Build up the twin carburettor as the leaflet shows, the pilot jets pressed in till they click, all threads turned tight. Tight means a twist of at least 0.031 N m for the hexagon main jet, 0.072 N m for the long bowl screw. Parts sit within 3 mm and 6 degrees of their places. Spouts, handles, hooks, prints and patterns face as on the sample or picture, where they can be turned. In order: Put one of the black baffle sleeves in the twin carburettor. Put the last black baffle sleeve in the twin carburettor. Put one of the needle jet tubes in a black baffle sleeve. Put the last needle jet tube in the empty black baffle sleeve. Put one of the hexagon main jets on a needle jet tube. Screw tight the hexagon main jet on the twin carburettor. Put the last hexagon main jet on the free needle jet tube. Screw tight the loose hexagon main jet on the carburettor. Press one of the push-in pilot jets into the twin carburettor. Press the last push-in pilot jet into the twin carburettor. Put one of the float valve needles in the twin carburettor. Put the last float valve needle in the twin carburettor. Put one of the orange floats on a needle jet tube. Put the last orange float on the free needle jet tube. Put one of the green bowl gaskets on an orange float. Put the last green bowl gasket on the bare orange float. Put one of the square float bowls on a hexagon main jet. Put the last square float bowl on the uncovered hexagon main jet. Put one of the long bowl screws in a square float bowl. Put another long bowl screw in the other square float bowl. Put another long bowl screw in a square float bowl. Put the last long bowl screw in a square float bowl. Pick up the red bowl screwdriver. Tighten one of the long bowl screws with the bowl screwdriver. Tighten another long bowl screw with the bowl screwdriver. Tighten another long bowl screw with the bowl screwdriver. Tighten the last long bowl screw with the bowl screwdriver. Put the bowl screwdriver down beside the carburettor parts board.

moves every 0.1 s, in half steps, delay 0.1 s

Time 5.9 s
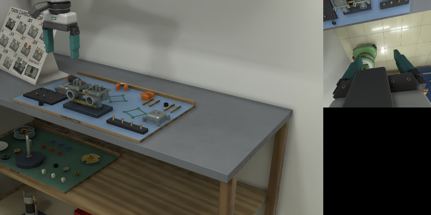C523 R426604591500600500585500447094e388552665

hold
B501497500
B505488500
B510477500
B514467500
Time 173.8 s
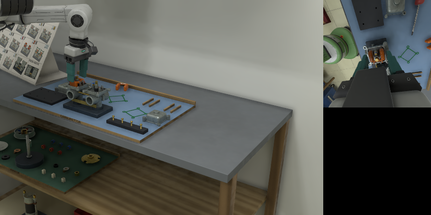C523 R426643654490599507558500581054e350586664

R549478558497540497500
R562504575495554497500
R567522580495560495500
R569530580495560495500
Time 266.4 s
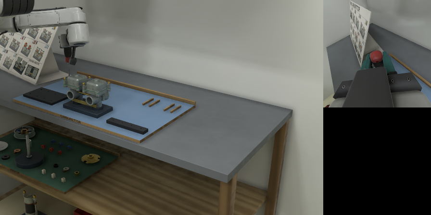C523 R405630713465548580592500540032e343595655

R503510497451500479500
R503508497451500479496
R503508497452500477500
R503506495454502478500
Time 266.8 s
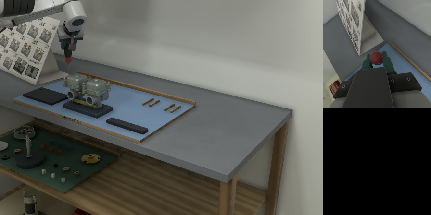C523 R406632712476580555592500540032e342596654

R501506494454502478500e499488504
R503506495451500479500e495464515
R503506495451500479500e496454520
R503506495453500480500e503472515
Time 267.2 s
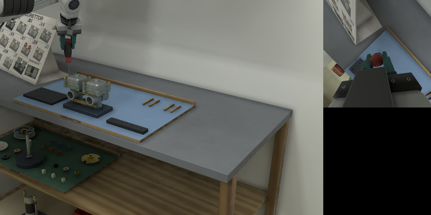C523 R406633711489596526592500539032e341591656

R501504494455500480500e507480514
R503504495459500481500e507478514
R503504497470500487500
R502504498483500492500
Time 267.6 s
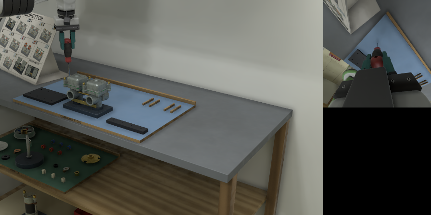C523 R406633711499600503592500539032e342587659

hold
hold
R502506498
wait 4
R500506500498500500490
hold
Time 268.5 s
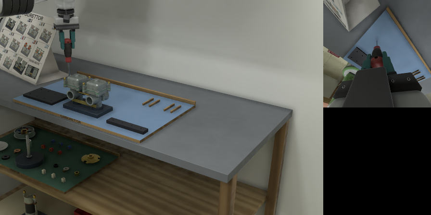C523 R406633711500600500592500539031e343587659

hold
R500506498500500500500
hold
hold
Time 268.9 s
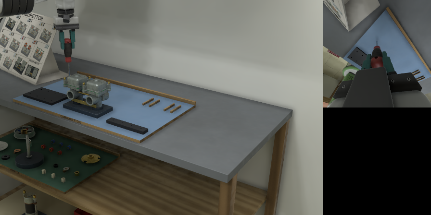C523 R406633711500600500592500540031e343587659

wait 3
R502502500
R502488500e500482502
R500468498e500464502
R500450500e500454502
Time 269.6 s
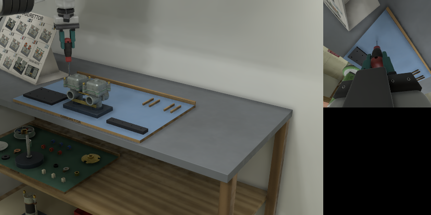C523 R406629711500600500592500540031e343583659

R500450500e500456500
R500454500e500456500
R500460500e500458500
R500472500e500466498
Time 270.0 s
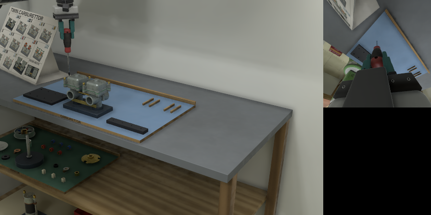C523 R406619711500600500592500540031e343574659

hold
hold
hold
R500496500
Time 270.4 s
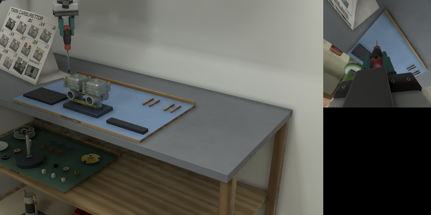C523 R406619711500600500592500540031e343572659

hold
hold
R502496490500496500500
R502492480500492500500e489488496
R505484458500486500500e479478493
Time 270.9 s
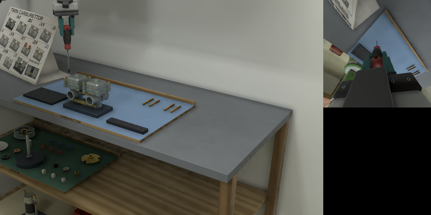C523 R407618709500600500591500541031e342571659

R508476434500478500500e470474487
R510474414500470500500e466472485
R512468404500466500500e466456487
R513468401498464500500e473458490
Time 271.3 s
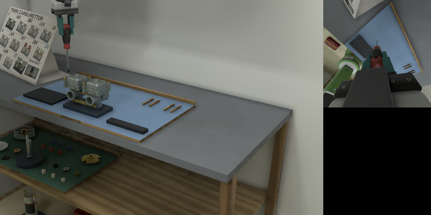C523 R408614695500600501583500556031e335565656

R513468401498464500500e479466491
R513468399498464500500e483464494
R511466398500464500500e489470496
R513468399498464500500e494484499
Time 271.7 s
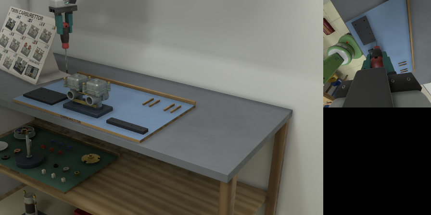C523 R411606671500600501563499578031e331557654

R513468402498464500500e503490505
R512472415498470500500
R508478432500476500500
R506484454500484500500
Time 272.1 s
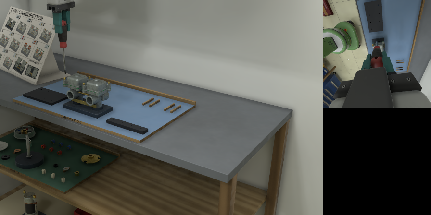C523 R414601655500600500546500589031e332556656

R503490476500490500500
R502496490
hold
hold
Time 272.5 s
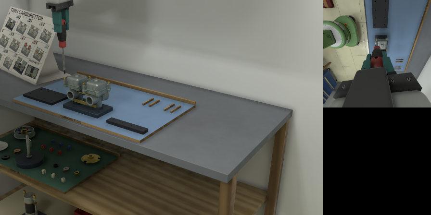C523 R414600650500600500540500592031e333555656

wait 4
R500504498
R500510498
R500512500
R500510500
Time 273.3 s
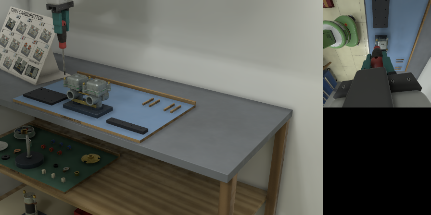C523 R414601650500600500540500592031e333557656

R500508500
R500508498
R500506500
R500506500
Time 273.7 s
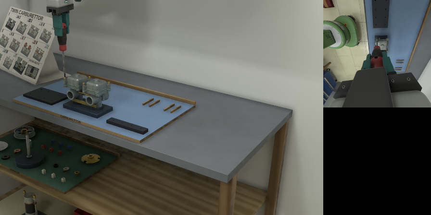C523 R414603650500600500540500592031e333558656

hold
hold
hold
R502502500500548500500
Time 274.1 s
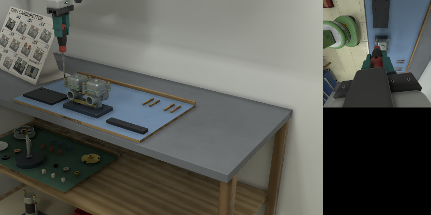C523 R414604650500600500540500592031e333558656

R502502500500598500500e498488502
R502502500500620500500
R502502500500622500500
R502502498500622500500e500506500
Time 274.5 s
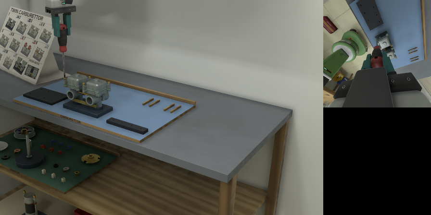C523 R415604650500600500593500538031e333556656

R502502498498622500500
R502502498498622500500
R502502498498622500500
R500502498500622500500e502508498
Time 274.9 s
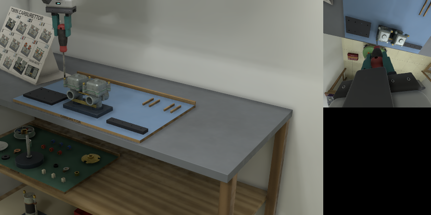C523 R415604650499600500593501463031e334556657

R501502496500620500500
R500502498498620500500
R500502498498622500500
R498502498498622500500
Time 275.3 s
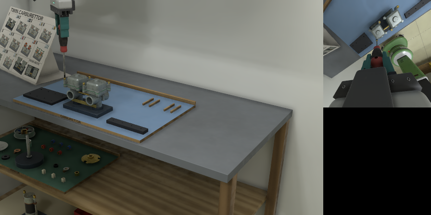C523 R415604650500600500520500402031e334556657

R499502496500622500500e500510498
R498502498500620500500
R498502498498620500500
R498502500498622500500
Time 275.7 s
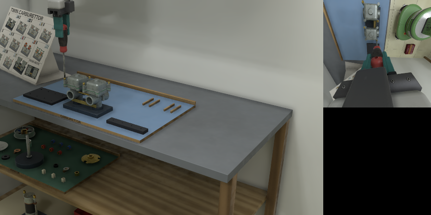C523 R415604650500600500446500416031e333557656

R498502498500622500500e500506498
R498502500500620500500
R498502500500620500500
R498502500500622500500
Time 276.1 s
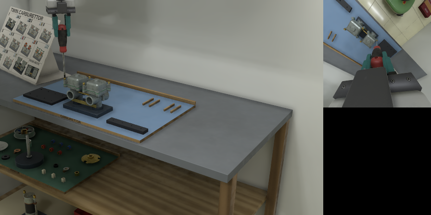C523 R414604650500600500401500487031e333557656

R500502500500622500500e498502500
R500502502500620500500
R500500502500612500500
R500496500500572500500e502508498
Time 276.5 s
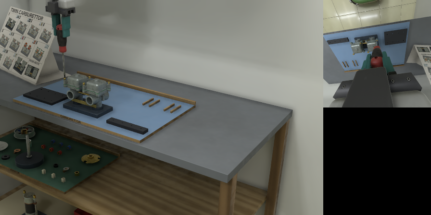C523 R414604650500600500427500568031e333556656

R500490500500520500500
R500490500500458500500e500490502
R500496498500410500500e500494502
R500498498500388500500
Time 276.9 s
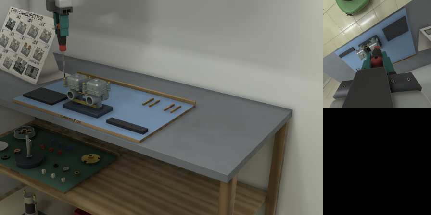C523 R414603650500600500420500559031e333556656

R500498498500384500500e500506500
R500500498500382500500
R502500498500382500500e500490502
R502500498500382500500
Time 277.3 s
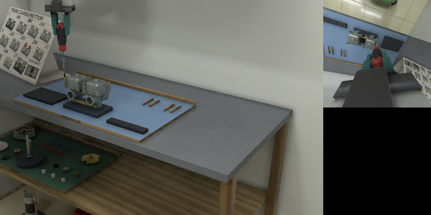C523 R414603650500600500401500489031e333557656

R502498498502382500500
R502498500500382500500e504506501
R502498500500382500500
R500500500500382500500e502500500
